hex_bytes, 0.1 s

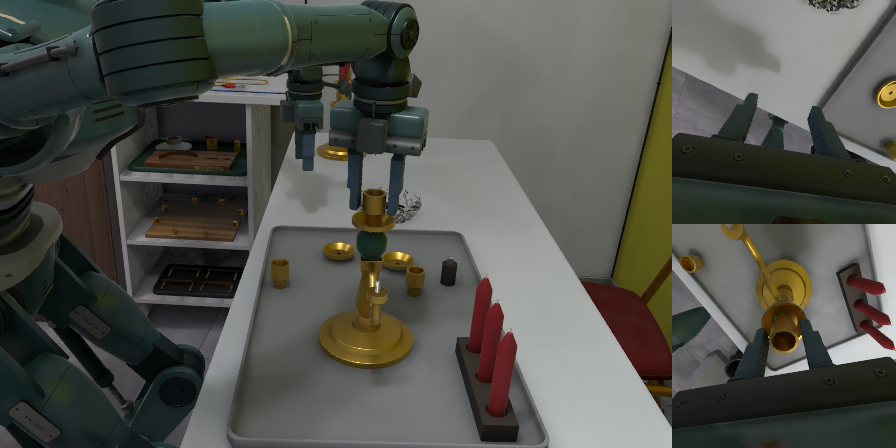R 59 303 741, 0 100 0, 96 0 -28, 38. L -48 397 1180, 0 100 0, 25 0 -97, 60. Base. Camera 519, 1 41 91, 100 -4 0

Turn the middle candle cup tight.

80080080080280354FA8B800800800800800800742800800800
